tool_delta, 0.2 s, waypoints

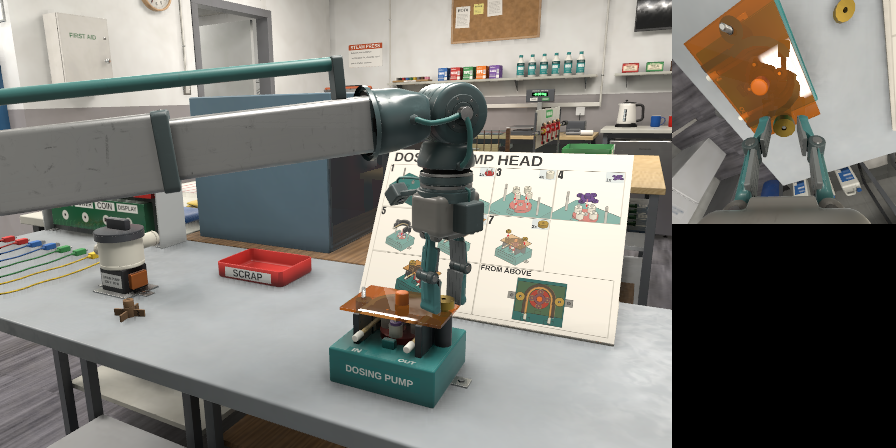R 131 245 637, 0 100 0, 81 0 59, 33. Base. Camera 1241, -1 23 97, 100 3 0

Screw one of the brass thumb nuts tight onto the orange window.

R500500500500500422500 B500500500
